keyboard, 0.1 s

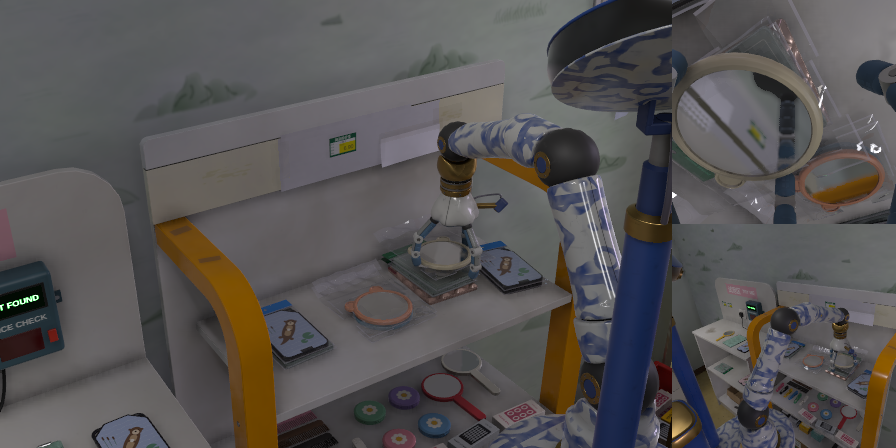R 216 874 1500, 1 100 1, -47 1 -88, 122, tips 0 -76 146, 53 31 147, -60 36 146. Base. Camera 950, -1 47 88, 100 2 0

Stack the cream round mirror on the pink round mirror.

> a15 s13 x30 thumb 0 3 1 index -4 -3 0 middle 4 -3 0
